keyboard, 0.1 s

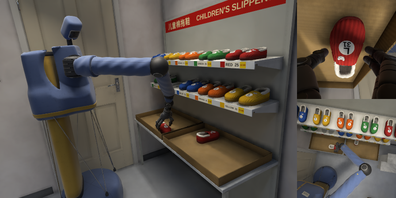R 80 675 1542, -19 92 35, -89 -1 -45, 102, tips 0 -63 177, 15 61 179, -15 62 178. Base. Camera 729, -2 26 97, 100 9 0

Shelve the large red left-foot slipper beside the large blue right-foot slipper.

> d3 f3 s5 i3 j2
